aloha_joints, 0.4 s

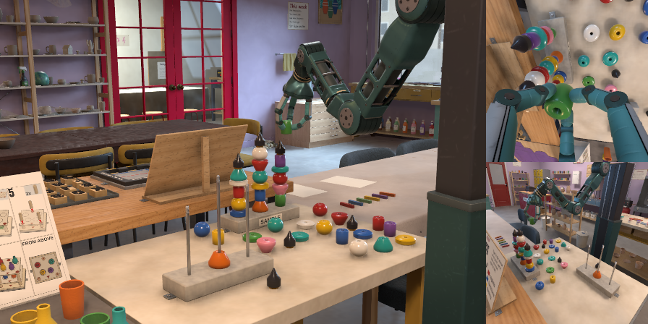R joints -3 31 104 -12 -87 -153, 606 25 327, 20 14 -97, -90 42 -13, 26, tips 0 -25 152, 11 6 147, -23 13 152. Torso joints 803. Base. Camera -886 930 549, 88 -44 -19, -45 -89 -1
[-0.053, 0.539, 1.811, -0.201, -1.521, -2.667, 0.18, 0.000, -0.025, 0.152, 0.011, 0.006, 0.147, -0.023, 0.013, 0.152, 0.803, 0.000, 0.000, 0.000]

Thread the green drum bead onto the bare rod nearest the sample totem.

[-0.274, 0.398, 2.059, -0.358, -1.671, -2.555, 0.08, -0.001, -0.007, 0.144, 0.006, 0.002, 0.144, -0.004, -0.005, 0.141, 0.803, 0.000, 0.000, 0.000]
